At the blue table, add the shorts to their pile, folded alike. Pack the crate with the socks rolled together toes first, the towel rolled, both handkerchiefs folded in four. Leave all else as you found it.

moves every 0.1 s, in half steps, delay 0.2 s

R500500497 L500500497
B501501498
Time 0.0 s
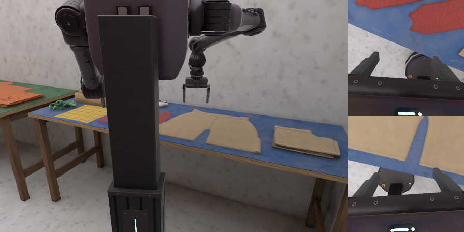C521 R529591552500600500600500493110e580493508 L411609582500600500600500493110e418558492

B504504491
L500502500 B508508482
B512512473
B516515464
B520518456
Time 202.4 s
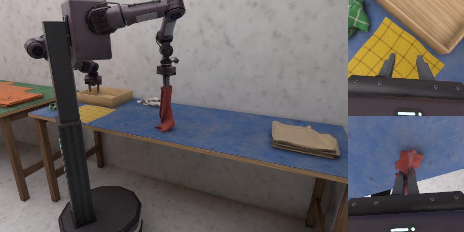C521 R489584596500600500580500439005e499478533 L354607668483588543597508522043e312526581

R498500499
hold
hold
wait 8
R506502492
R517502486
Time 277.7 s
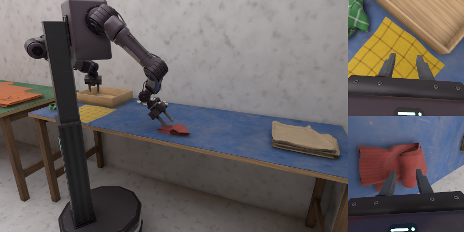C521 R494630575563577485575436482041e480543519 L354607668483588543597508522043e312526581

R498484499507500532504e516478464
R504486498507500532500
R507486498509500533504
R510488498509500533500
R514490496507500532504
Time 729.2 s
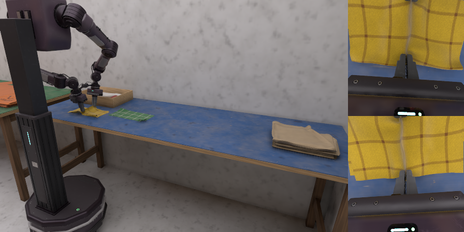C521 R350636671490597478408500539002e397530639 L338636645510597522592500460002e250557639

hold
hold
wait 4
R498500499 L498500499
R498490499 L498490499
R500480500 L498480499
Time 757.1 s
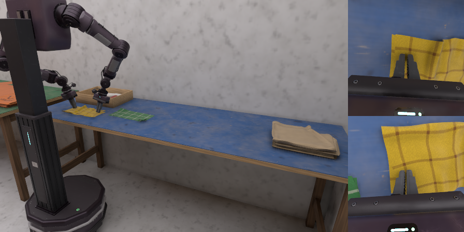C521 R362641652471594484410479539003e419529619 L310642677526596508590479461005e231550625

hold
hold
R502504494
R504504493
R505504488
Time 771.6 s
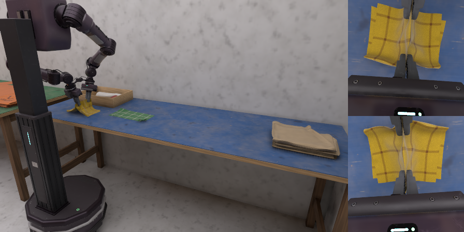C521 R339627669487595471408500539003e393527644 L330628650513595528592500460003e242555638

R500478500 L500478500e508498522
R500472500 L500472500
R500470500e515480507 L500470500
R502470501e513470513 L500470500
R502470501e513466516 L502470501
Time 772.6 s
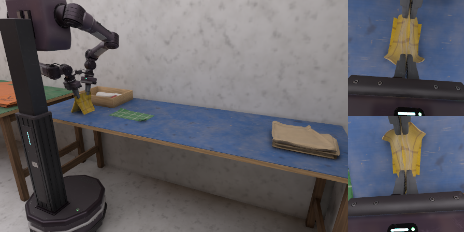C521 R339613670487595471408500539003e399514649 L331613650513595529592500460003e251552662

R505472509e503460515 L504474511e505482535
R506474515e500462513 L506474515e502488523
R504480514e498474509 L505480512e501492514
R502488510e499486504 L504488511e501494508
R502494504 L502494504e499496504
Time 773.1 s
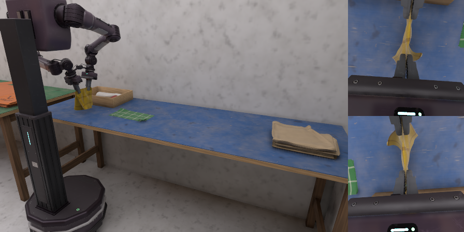C521 R341605674487595471408500539003e400505653 L332605654512595528592500460003e252548671

hold
hold
hold
hold
hold
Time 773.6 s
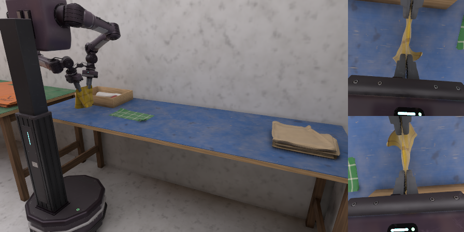C521 R341603675487595471408500539003e400504653 L333603655512595528592500460003e252547671

hold
hold
hold
hold
hold
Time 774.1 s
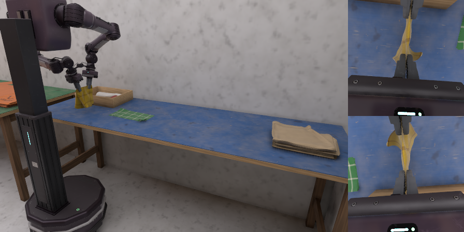C521 R341603675487595471408500539003e400504653 L333603655512595528592500460003e252548671

hold
hold
hold
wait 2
R504502498502506501500 L499502502502506501500
R508500499503514503500 L498500506503512503500
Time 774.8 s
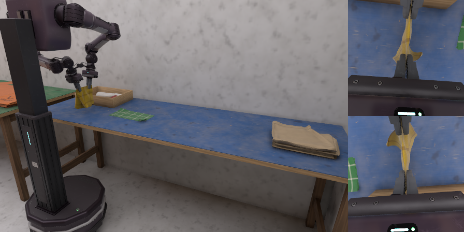C521 R341603675487595471408500539003e400504653 L333603655512595528592500460003e252548671

R513498500505520504500 L497498510505520504500
R514498501505526504500 L497498513505526504500
R514498501505528504500 L496498515505528504500
R514496501506528505500 L496496515506528505500
R514494501505528507500 L494496516506526505500
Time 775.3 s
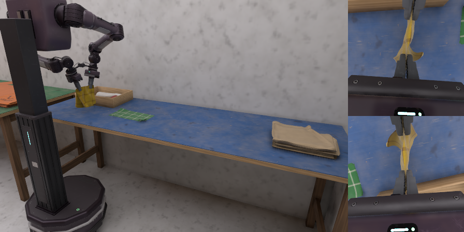C521 R345603675479595478418495557003e409505647 L332603659515595529582505443003e246548668

R514496501505528507500 L497496516506526505500
R513496503506528505500 L497496516506528505500
R510494503505526504500 L497494516505528504500
R509494502503526505500 L496494517505528504500
R507494504505528507500 L498494519506528505500
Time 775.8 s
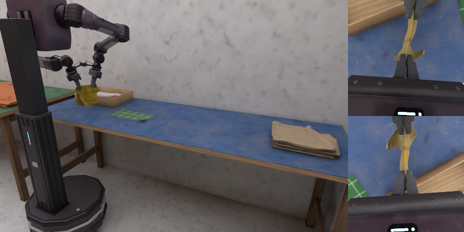C521 R349601677470595489436488576003e419507638 L331601664518594529564512424003e239548662

R507496504506528505500 L499494520506528505500
R506494505506528505500 L499494520506526505500
R503492505507528504500 L498494519507526504500
R501492506509526502500 L498492519510526503500
R500492503512526502500 L498490519512526502500
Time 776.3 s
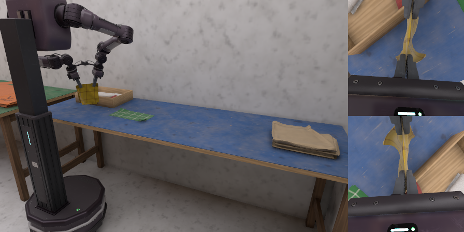C521 R350599678465593504459481589003e426509629 L331599669521593530541519411003e233549652

R502490504512526502500 L499488523513526500500
R502486504512526502500 L500488518510526500500
R502486504510526500500e513498477 L500488518510526500500
R502488504510526500500e511498480 L501486521513526500500
R502488504513526500500e511500480 L501486524513526500500e494504451
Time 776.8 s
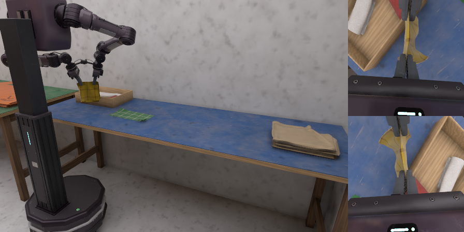C521 R351595680467592521482472594003e430510621 L331596675528590533518529406003e228548646

R502488504512526502500 L501488524510526500500e501508436
R502486504512526502500 L502488523510526500500
R501488506512526502500 L503486528512526502500
R502490507512528502500 L501488530512526502500
R504490508510526500500 L500490534513526500500
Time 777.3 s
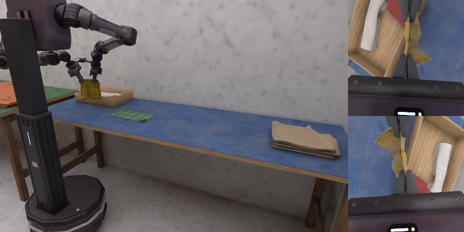C521 R352592682473588539507461592003e433511616 L332591683535587534494539408003e228549631

R504492511511524499500 L502492535511526499500
R503494518511520499500 L501494540510520500500
R502496525508516499500 L500496547508514499500
R502496545510512498500 L503496559510512498500
R502496561508510496500 L504496568508510496500
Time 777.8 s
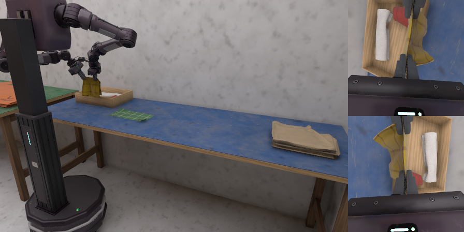C521 R353589686483584552526453585003e432513615 L332589694542584535475547416003e239553619

R502496569508510496500 L504496573508510496500e579522511
R504496573508510496500e477502541 L506496575507510498500
R505498572508508496500e478500539 L509496574508508499500
R507498570507508498500e476502535 L510498573507508498500
R508502566e477502531 L510502570504506498500
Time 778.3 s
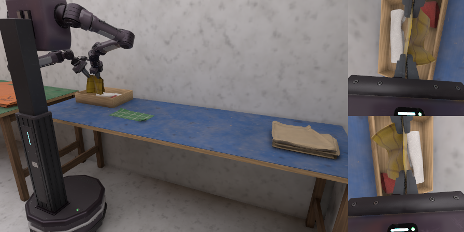C521 R354588706491580559531446578003e426515625 L334588714548580536469554422003e258558624

R511504566503502500500e479498529 L512504567
R515508564 L513508565
R515510564 L513510565
R515514564 L513512565
R515514564 L516514562
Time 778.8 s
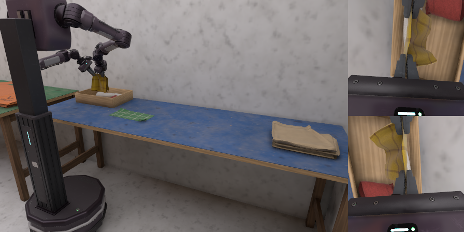C521 R358590725493579561533444576003e419515633 L338589734549579536467556424003e267559641

R515512551 L513514550
R510510535 L509510533
R506504515 L504504514
R502500501 L500500503
hold
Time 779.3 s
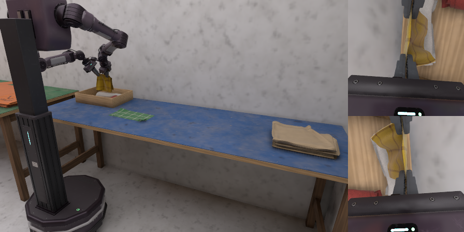C521 R361593737492579561533444576003e414516638 L341592746549579536467556424003e269557652

hold
hold
hold
hold
hold
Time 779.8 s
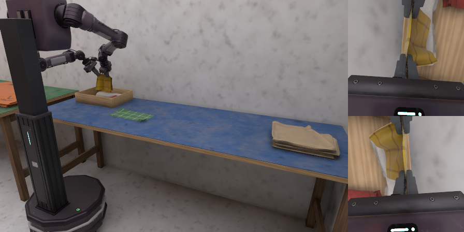C521 R361592737492579561533444576003e414516638 L341592746549579536467556424003e269557652

hold
hold
hold
hold
hold
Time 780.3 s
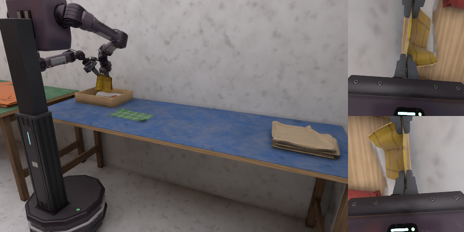C521 R361592737492579561533444576003e414516638 L341592746549579536467556424003e269557652

hold
hold
hold
hold
hold
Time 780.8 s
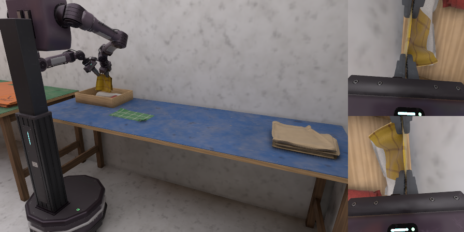C521 R361592737492579561533444576003e414516638 L341592746549579536467556424003e269557652

hold
hold
hold
hold
hold
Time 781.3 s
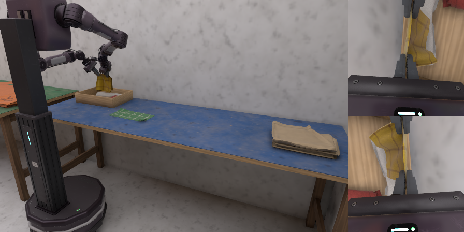C521 R361592737492579561533444576003e414516638 L341592746549579536467556424003e269557652

hold
hold
R504502514 L504502511
R509502530 L508502528
R510504542e476492527 L511506543
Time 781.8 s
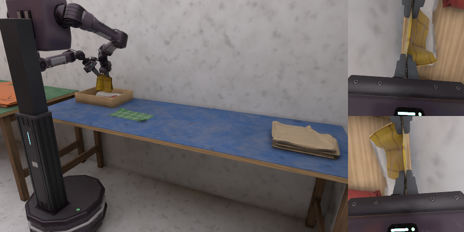C521 R361593738493579561533444576003e413516639 L342592747549579537467556424003e269556653

R513508547 L513510547
R511514540 L512514539
R507520526 L508518528
R504528514 L504526517
R504534508 L501532508
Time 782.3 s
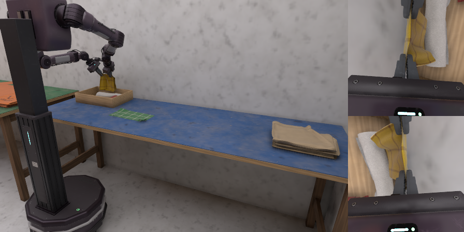C521 R364596750492579561533444576003e406515645 L345595758549579536467555424003e273553663

R502534501 L499534502
R500528497 L500530497e503500497
R499520494 L498520493
R496514492 L499512492
R498506493 L499506494
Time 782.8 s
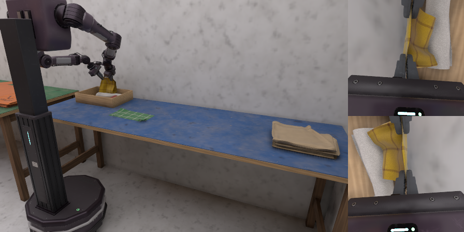C521 R365604751492579561533444576003e402519645 L345603759549579536467556424003e273552664

R500502497 L498504496
hold
hold
hold
hold
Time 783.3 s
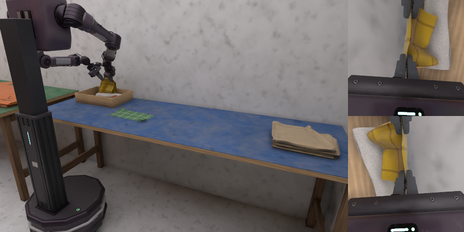C521 R365604750492579561533444576003e401519645 L345604759549579536467556424003e272553663

hold
R500498497 L498498499
hold
hold
hold
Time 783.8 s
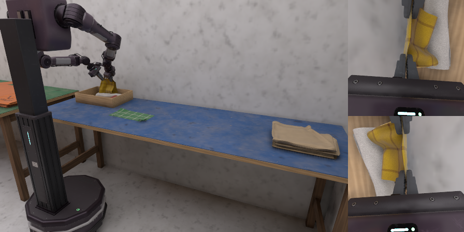C521 R364604750492579561533444576003e402519645 L345604759549579536467556424003e272553663

hold
L500502497
hold
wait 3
R496500492 L496500492503500500500
R494500485503500500500 L493500484504500498500
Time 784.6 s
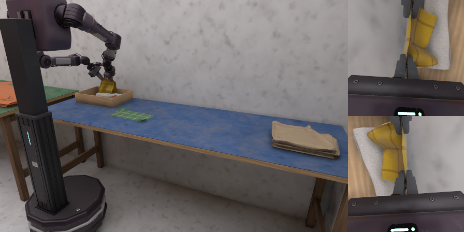C521 R365604750492579561533444576003e402519645 L345604759549579536467556424003e272553663

R490502474504500498500 L490500474504500498500
R488502467505500497500 L489502470504500498500
R487502469507500498500 L489502470505500497500
R487504471507500498500 L489502470505500497500
R487504471 L489504470507500498500
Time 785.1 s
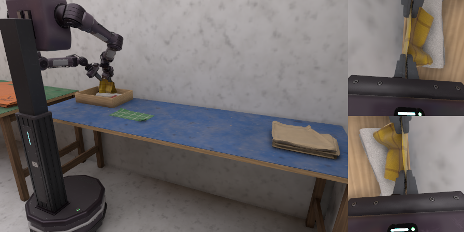C521 R362604744494576564532441574003e407520641 L342604753551577540468559426003e267556656

R487504471504500498500 L487506471507500498500
R489508473505500497500e509500492 L489508473
R489512473504500498500 L490512474504500498500
R490516474504500498500 L490516474504500498500
R489520473504500498500 L488520474504500498500
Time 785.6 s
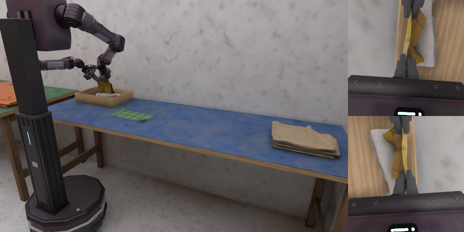C521 R359606737495574567531437571003e410521638 L339606745552574543469563429003e261558648

R488522474506500499500 L489522475505500497500e489504473
R491524477506500499500 L491524477505500497500e490502474
R492520481504500498500 L492520481504500498500e491500482
R493516486 L494516485e493500489
R495510493 L496510492
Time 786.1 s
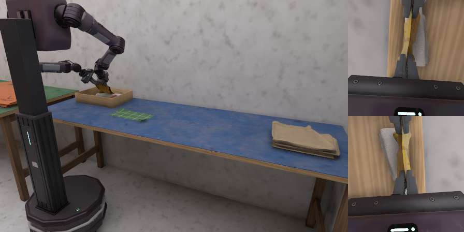C521 R356611730496571570530434569003e410524635 L336611739554571546471567431003e258558641

R500504497
hold
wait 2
R496502492 L496502492
R493504484 L493504484
R489508475 L491508477499500502500
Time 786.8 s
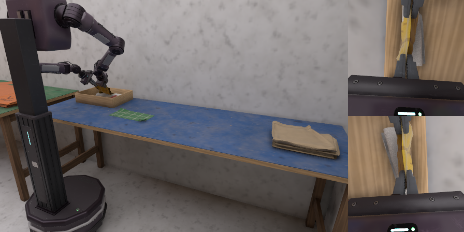C521 R356612730496571570530434569003e410525635 L336612738554571546471567431003e257558640

R487510471497500500500 L490510471
R487516469 L487516469497500500500
R489518470499500502500 L489516470497500500500
R490520471496500502500 L489518470496500502500
R489520473493500502500 L489520470495502503500
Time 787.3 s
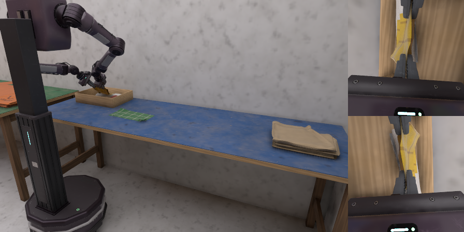C521 R353615723496572569530435570003e410527633 L333615732553572545470565430003e253558634

R487522471489500504500 L489524473489502504500
R487526471484500507500e497504497 L489528473485500506500
R489530475482500509500 L489530475482500509500e514502501
R489532478484500507500 L491532477482500509500
R492532478482500509500 L492530481481500508500
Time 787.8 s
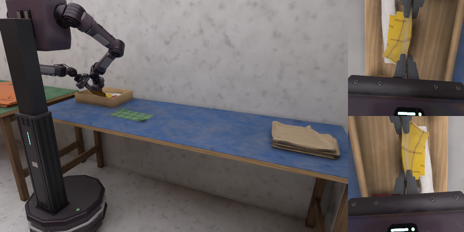C521 R350621716493579561533444576003e409529632 L330621724550578537467557425003e254558633

R492528481481500508500 L493528484481500508500
R494528485481500508500 L494530485481500508500
R493528486481500508500 L496530486482500509500
R496524489484500507500 L496524489485500509500
R498516493489500507500 L496516492488500505500
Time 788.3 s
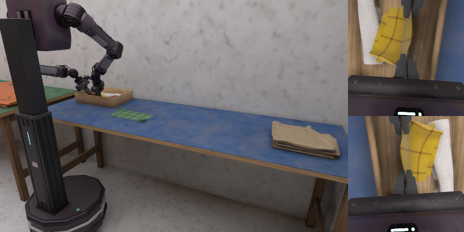C521 R348629711487587547537460584003e405532632 L328629720544587523464540416003e258559637

R500508497
hold
R500502497498500499500
hold
hold
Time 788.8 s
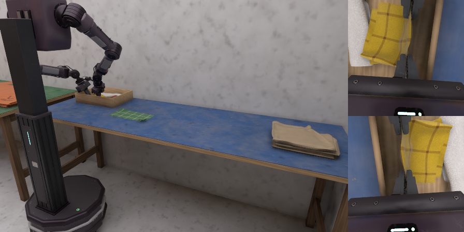C521 R347632710483590541538468587003e404532633 L328632719541590516463533413003e260559639

hold
hold
hold
R500502500
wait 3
R498504496499500502500 L500506497497500500500
